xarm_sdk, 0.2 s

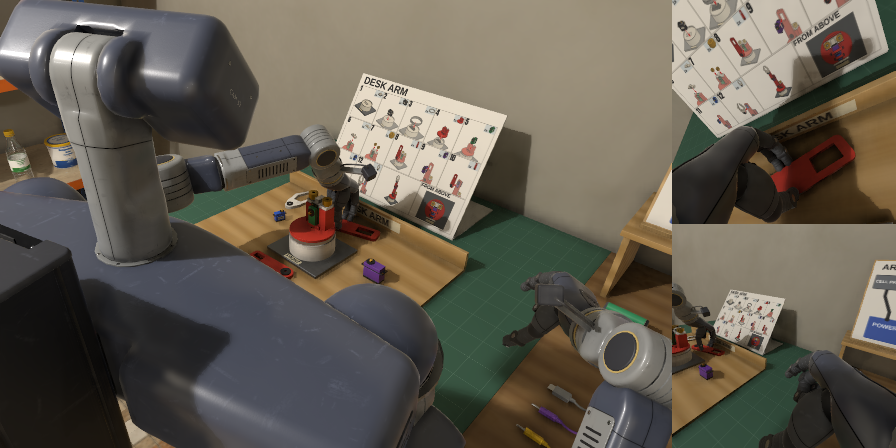R 382 -330 165, 29 55 -79, 95 -4 32, 55, tips 15 0 124, 15 96 126, 6 43 75, -10 40 66, -22 39 59. L 681 85 27, -11 0 -99, -99 3 11, 28, tips 15 -27 124, 23 -70 125, 6 -70 125, -10 -42 56, -22 -42 51. Base. Camera -221 -310 657, 76 35 -55, 43 -90 3
right.set_servo_cartesian([382.2, -330.0, 164.9, 157.8, -31.8, 99.8])
right.set_gripper_position(489)
right.move_thumb(15.2, -0.3, 124.3)
right.move_index(14.9, 96.5, 125.7)
right.move_middle(6.2, 43.4, 74.7)
right.move_ring(-9.9, 40.2, 66.0)
right.move_little(-21.6, 39.3, 59.2)
left.set_servo_cartesian([680.7, 85.5, 26.9, 173.9, -0.1, -91.8])
left.set_gripper_position(245)
left.move_thumb(14.7, -27.2, 124.1)
left.move_index(23.4, -69.7, 125.4)
left.move_middle(6.4, -70.2, 125.1)
left.move_ring(-10.4, -42.1, 56.2)
left.move_little(-21.9, -41.8, 50.8)
base.move(0.0, 0.0, 0.0)

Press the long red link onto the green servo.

right.set_servo_cartesian([383.6, -327.1, 207.5, 158.2, -34.7, 98.6])
right.set_gripper_position(435)
right.move_thumb(15.1, 3.8, 124.2)
right.move_index(15.0, 90.0, 125.4)
right.move_middle(6.6, 43.1, 74.7)
right.move_ring(-9.9, 40.3, 66.0)
right.move_little(-21.2, 39.1, 58.6)
left.set_servo_cartesian([680.6, 85.6, 25.7, 174.0, -0.1, -91.8])
left.set_gripper_position(114)
left.move_thumb(16.7, -43.6, 119.6)
left.move_index(22.5, -61.7, 123.8)
left.move_middle(6.1, -62.3, 122.9)
left.move_ring(-10.6, -42.3, 56.1)
left.move_little(-21.2, -41.0, 51.5)
